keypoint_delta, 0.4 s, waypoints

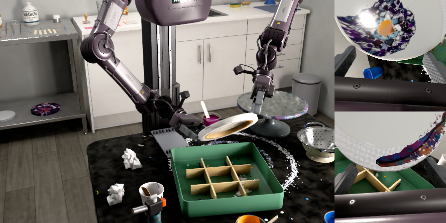R 113 634 1186, 65 24 -72, -62 -37 -69, 110. L 275 549 1168, -27 74 -62, 7 66 75, 110. Base. Camera 819, -1 41 91, 100 2 0

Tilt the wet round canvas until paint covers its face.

R508499500504493503504498500 L490498498505500505494512509
